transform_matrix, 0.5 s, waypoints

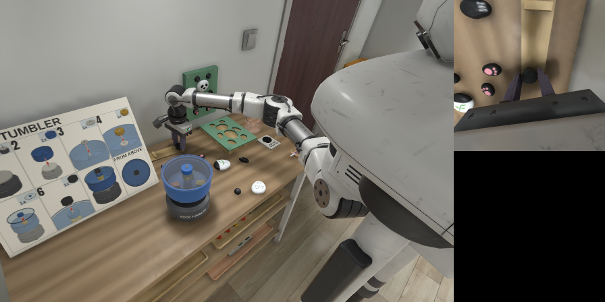R 844 172 28, 0 0 -100, 92 40 0, 33. Base. Camera 59 410 671, 66 -40 -63, -46 -89 8
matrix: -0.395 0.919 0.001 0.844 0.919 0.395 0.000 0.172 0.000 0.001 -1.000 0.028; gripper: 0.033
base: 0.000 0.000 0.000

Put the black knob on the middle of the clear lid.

matrix: -0.506 0.863 0.001 0.833 0.863 0.506 0.000 0.172 0.000 0.001 -1.000 0.063; gripper: 0.000
